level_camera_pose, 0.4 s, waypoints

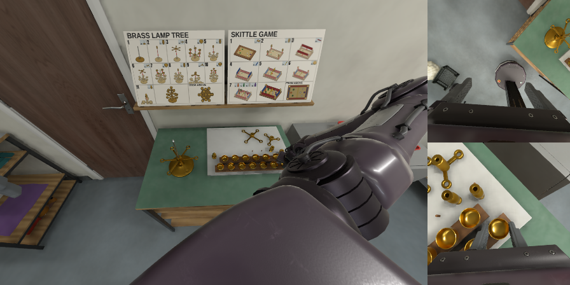R 407 705 428, 23 91 34, 83 0 -56, 40. L -408 250 60, 0 100 0, 78 0 62, 110. Base. Head -39 50. Camera 752, 0 77 64, 100 0 0
R602676357523591534583500444040 L398562265500600500578500562110 B500500500 E500500

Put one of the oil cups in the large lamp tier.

R594666355522591534583501444031 E501499
